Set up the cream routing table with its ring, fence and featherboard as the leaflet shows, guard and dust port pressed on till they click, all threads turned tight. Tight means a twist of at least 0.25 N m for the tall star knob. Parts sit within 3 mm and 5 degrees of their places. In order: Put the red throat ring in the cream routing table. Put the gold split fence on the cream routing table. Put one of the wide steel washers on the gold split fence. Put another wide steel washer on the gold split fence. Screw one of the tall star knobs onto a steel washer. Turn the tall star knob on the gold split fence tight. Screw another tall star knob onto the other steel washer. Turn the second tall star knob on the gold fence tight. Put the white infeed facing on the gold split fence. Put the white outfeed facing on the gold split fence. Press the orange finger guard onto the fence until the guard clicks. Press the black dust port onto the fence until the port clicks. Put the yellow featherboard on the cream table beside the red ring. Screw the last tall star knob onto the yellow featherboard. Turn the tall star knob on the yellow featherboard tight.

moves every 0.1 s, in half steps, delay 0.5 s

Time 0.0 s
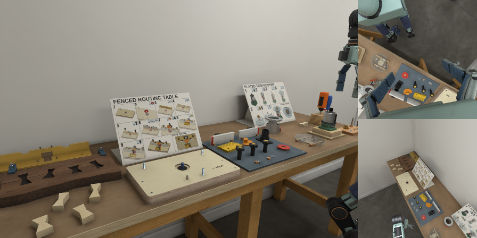C516 R666539485500600501478501403138e751466507

hold
R497490505
R492476511
R477472533
R460476557500502500460
R446484577500502500460
R438494588500502500460
R436504590500502500460
R435510591502502501460
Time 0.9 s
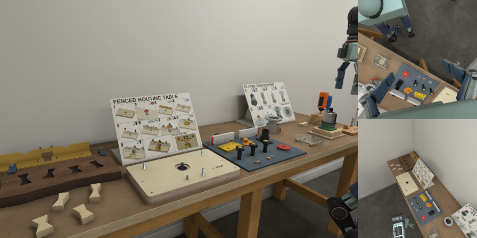C516 R665535487500600501478501403138e750466506

R441526583502500501464
R447550575
R455574564500502503500
R463590552
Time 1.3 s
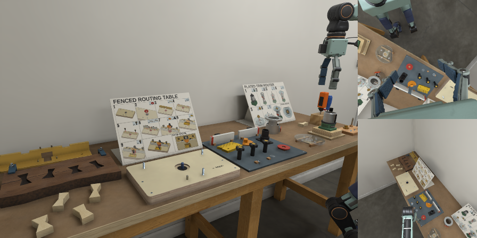C516 R653532504501600500476500403115e742466506

R473598538
R480602528
R487608522502502501500
R490610515
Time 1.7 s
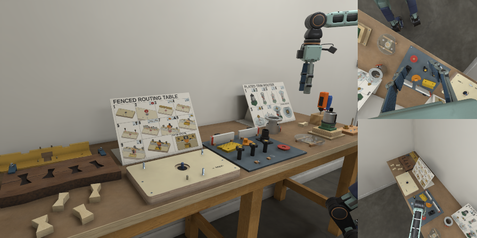C516 R640543524501600500475500403072e726470508

R493608510
R496610509
R498606506
R499604502
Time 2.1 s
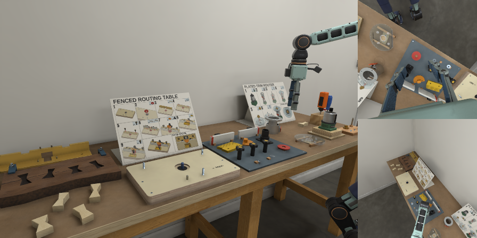C516 R636562530501600500475500403072e720473509

R500586500
R500562500
R500534500
R500514500
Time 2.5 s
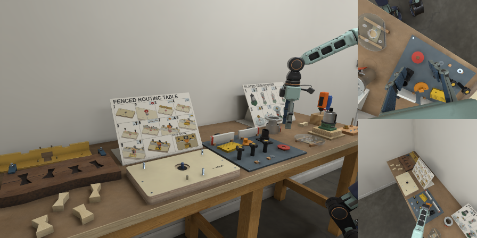C516 R634589533501600500475500403072e709479510

hold
hold
R503512495
R506522492
